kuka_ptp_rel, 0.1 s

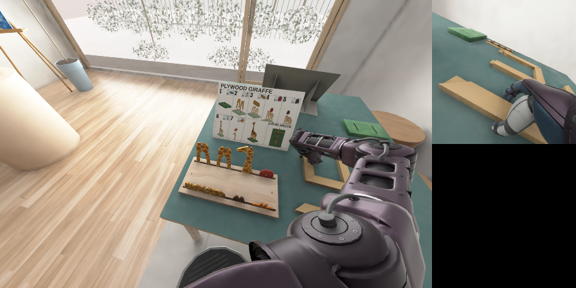R joints 41 77 -75 73 49 -74 153, 329 -627 822, 22 -22 -95, -69 -72 1, 54, tips 10 14 105, 18 81 105, 3 80 106, -8 34 55, -18 33 50. Torso joints 689. Base. Head -24 48. Camera 122 -36 1409, 61 -27 -75, -41 -91 0

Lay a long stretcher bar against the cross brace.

PTP_REL {A1 0.64, A2 1.24, A3 0.68, A4 1.80, A5 0.22, A6 -1.47, A7 -0.43}
GRIP(53.4)
